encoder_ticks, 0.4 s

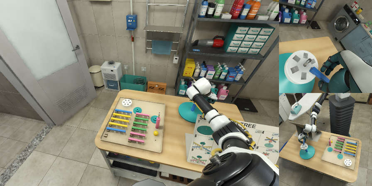R joints 13 51 65 12 -81 84, 344 -717 173, -1 0 -100, -16 -99 1, 20, tips 15 29 124, 24 64 125, 6 64 125, -10 42 60, -22 40 54. Torso joints 440. Base. Head -30 42. Camera 64 -49 790, 64 -37 -67, -50 -87 0
2190,2625,2783,2182,1128,3002,20,15,29,124,24,64,125,6,64,125,-10,42,60,-22,40,54,440,0,0,2048,1706,2525

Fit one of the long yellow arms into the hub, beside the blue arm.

2179,2652,2825,2210,1094,3008,21,15,29,124,24,64,125,6,64,125,-10,41,65,-22,40,58,440,0,0,2048,1707,2525
